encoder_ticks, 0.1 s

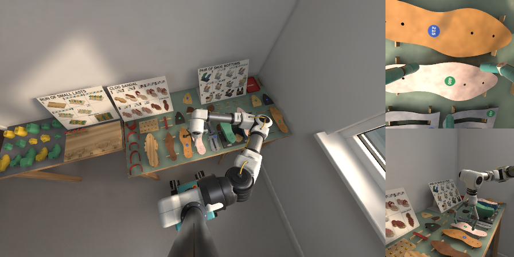R joints 64 51 -75 123 -118 94 -86, 413 -161 863, 16 -7 -98, 89 -43 17, 113, tips 0 -63 200, 54 31 200, -54 31 200. Torso joints 377. Base. Camera 54 -25 1879, 39 -12 -91, -29 -96 0
2779,2629,1192,3443,706,3116,1069,113,0,-63,200,54,31,200,-54,31,200,377,0,0,2048

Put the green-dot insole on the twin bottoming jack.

2771,2620,1187,3421,705,3110,1063,113,0,-63,200,54,32,200,-55,31,200,377,0,0,2048
